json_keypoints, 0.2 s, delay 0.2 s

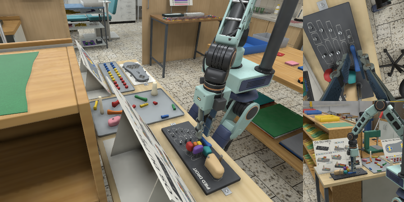R 379 304 924, 0 0 -100, -100 1 0, 21. Base. Camera 764 697 1389, -34 -76 -55, -92 39 3
{"arm": {"points": [379.1, 304.3, 1043.6, 399.3, 303.9, 923.6, 358.7, 304.3, 923.6]}, "base": [0.0, 0.0, 0.000]}

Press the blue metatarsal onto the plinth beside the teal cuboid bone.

{"arm": {"points": [379.0, 304.0, 1043.5, 388.9, 303.9, 923.5, 368.9, 304.1, 923.5]}, "base": [0.1, 0.1, 0.000]}
